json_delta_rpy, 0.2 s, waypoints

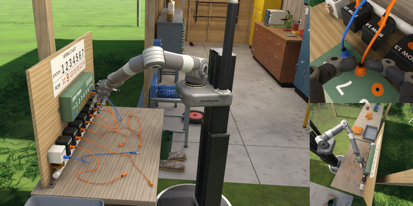R 667 -247 264, 46 -68 -57, 15 69 -70, 14, tips 0 -20 158, 30 124 157, 0 18 160, -30 125 157. Base. Camera 589 1739 1005, -15 -91 -38, -99 15 3

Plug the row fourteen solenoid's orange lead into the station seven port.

{"arm": {"position": {"x": -0.1, "y": 0.1, "z": -0.2}, "rotation": {"roll": -0.1, "pitch": 0.1, "yaw": 0.0}, "grip": 0.08, "thumb": {"thumb_x": 0.0, "thumb_y": 2.1, "thumb_z": 0.0}, "index": {"index_x": 0.0, "index_y": 0.2, "index_z": -0.2}, "middle": {"middle_x": 0.0, "middle_y": -1.9, "middle_z": 0.0}, "ring": {"ring_x": 0.0, "ring_y": -0.6, "ring_z": 0.7}}}
